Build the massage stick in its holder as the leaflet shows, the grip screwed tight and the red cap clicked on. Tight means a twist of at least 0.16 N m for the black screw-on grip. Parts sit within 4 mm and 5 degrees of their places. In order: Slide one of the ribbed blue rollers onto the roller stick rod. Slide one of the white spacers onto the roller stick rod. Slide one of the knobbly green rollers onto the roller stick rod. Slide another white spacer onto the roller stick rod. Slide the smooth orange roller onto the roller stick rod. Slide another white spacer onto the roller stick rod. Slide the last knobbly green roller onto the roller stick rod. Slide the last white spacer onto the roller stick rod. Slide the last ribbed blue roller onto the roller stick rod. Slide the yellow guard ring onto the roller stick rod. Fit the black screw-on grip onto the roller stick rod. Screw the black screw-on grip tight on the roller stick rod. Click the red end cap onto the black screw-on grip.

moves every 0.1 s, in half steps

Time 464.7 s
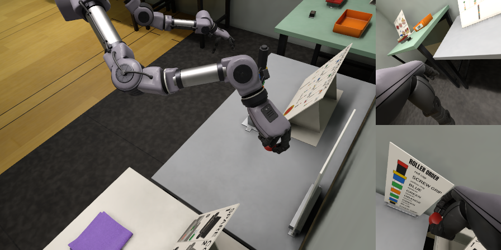C546 R544651376501600499567499426026t515524624i522564625m505565625r488543556l472540551e448620413 L532723605500600500402500479096t515512623i526395624m505394625r484394622l460398603e433651582

R517474629502486502500
R519472631502488500500
R519474633502488500500
R519474631502486502500
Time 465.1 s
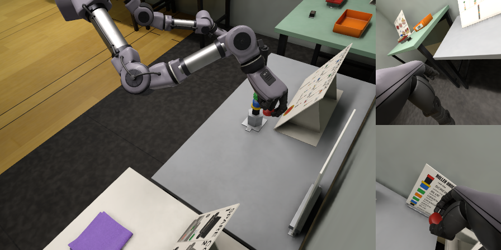C546 R548645404501600499574499432026t515524624i522564625m505565625r488543556l472540551e453629423 L532723605500600500402500479096t515512623i526395624m505394625r484394622l460398603e433651582

R519472631502486502500
R519472633502488500500
R519474631502488500500
R519472633500486502500
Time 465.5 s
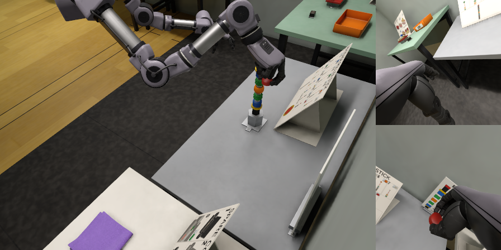C546 R552640433501600500580499440026t515524624i522564625m505565625r488543556l472540551e464637446 L532723605500600500402500479096t515512623i526395624m505394625r484394622l460398603e433651582

R519472629500486502500
R519474629500488500500 L500500500
R519476631500488500500t501512498i500495499m500493497
R518480621500488502500t501514497i500494499m500492497
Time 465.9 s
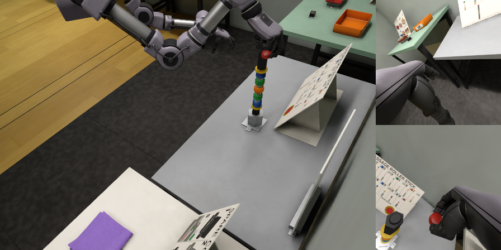C546 R556634461501600500585499448026t515524624i522564625m505565625r488543556l472540551e473638474 L532723605500600500402500479096t515512623i526395624m505394625r484394622l460398603e433651582

R514486609502488502500t501512497m500493497
R510506577502492500500t500510498i500496499m500494498
R506524542500496500500
R501522516
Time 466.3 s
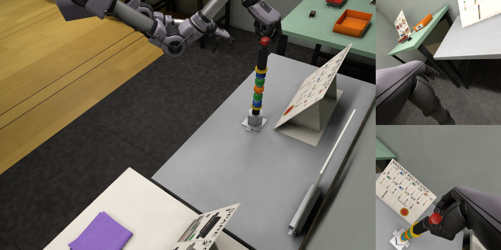C546 R558635478500600500588500453026t515523624i522564625m505565625r488543556l472540551e474637489 L532723605500600500402500479096t515512623i526395624m505394625r484394622l460398603e433651582

hold
hold
R500500500
hold
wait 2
